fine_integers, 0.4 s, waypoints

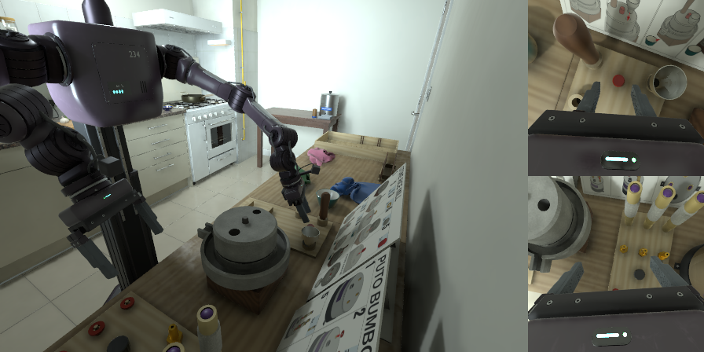R 504 -292 224, 49 13 -87, 26 -97 0, 110. L 672 199 73, 42 12 -90, 26 -97 0, 50. Base. Camera 887 -483 537, -45 79 -42, 87 49 1
50432,-29176,22405,-29480,-3851,-7936,11000,67226,19909,7258,-29786,-3890,-6778,5029,0,0,0

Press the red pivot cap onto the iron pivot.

50474,-29185,22404,-29475,-3854,-7943,11000,67579,19817,6578,-29805,-3867,-6797,5029,4,12,-1
